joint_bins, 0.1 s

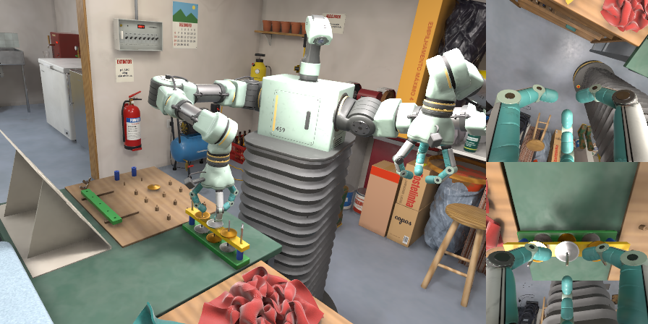R joints 96 17 -100 98 -115 97 4, 479 -30 925, 0 0 -100, -69 -72 0, 51, tips 0 -34 135, 29 16 135, -29 17 135. L joints 149 78 -120 118 -121 140 -63, 324 421 1118, 0 0 -100, 64 -77 0, 31, tips 0 23 132, 20 -12 133, -20 -12 133. Torso joints 351. Base. Camera 1163 464 1410, -80 -49 -36, -54 84 8

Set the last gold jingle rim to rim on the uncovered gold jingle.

133 134 129 133 131 131 126 80 128 130 127 126 126 126 130 126 126 128 128 128 128 128 128 128 55 128 128 128 128 128 128 128 128 128 128 128 128 128
